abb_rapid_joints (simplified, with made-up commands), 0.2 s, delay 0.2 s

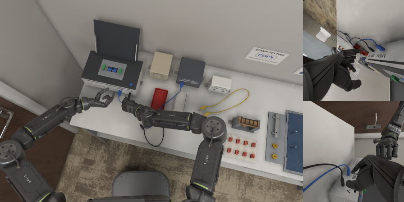R joints 84 28 -110 101 20 -29 17, 566 22 80, 70 0 -71, 3 100 3, 12, tips 12 22 105, 13 57 106, 5 37 62, -8 34 55, -18 33 50. L joints 90 51 -115 92 11 32 -44, 589 107 169, 77 -63 0, 57 70 43, 14, tips 13 -21 104, 13 -58 106, 5 -36 62, -8 -34 55, -18 -33 50. Torso joints 762. Base. Camera 218 -74 1159, 31 -2 -95, -4 -100 1
T_ROB_R: MoveAbsJ [84.2,28.2,-110.4,101.2,19.9,-28.9,16.9], v10, fine, tool0;
T_ROB_R: g_MoveTo 12.0;
T_ROB_R: Set_thumb [12.1,22.2,104.6];
T_ROB_R: Set_index [12.5,56.8,105.6];
T_ROB_R: Set_middle [5.3,36.8,62.4];
T_ROB_R: Set_ring [-8.1,33.9,55.2];
T_ROB_R: Set_little [-18.0,33.1,50.1];
T_ROB_L: MoveAbsJ [89.5,50.8,-114.6,91.7,10.5,31.8,-44.1], v10, fine, tool0;
T_ROB_L: g_MoveTo 14.1;
T_ROB_L: Set_thumb [12.6,-20.6,104.1];
T_ROB_L: Set_index [13.0,-58.3,105.6];
T_ROB_L: Set_middle [5.4,-36.3,62.4];
T_ROB_L: Set_ring [-8.3,-34.3,55.1];
T_ROB_L: Set_little [-17.7,-33.2,49.7];
Set_torso [762.3];
Set_base [0.0,0.0,0.0];

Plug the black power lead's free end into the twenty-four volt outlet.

T_ROB_R: MoveAbsJ [96.9,38.4,-124.1,113.9,25.1,-8.8,6.1], v300, fine, tool0;
T_ROB_R: g_MoveTo 11.7;
T_ROB_R: Set_thumb [12.2,22.0,104.5];
T_ROB_R: Set_index [12.4,56.9,105.5];
T_ROB_R: Set_middle [5.3,36.9,62.2];
T_ROB_R: Set_little [-17.8,33.1,50.2];
T_ROB_L: MoveAbsJ [92.4,32.9,-115.5,82.1,9.5,24.2,-35.7], v400, fine, tool0;
T_ROB_L: Set_thumb [12.7,-20.4,104.2];
T_ROB_L: Set_index [12.9,-58.4,105.5];
T_ROB_L: Set_middle [5.4,-36.3,62.5];
T_ROB_L: Set_ring [-8.3,-34.3,54.4];
T_ROB_L: Set_little [-18.0,-33.2,49.0];
Set_base [0.0,-0.1,0.0];
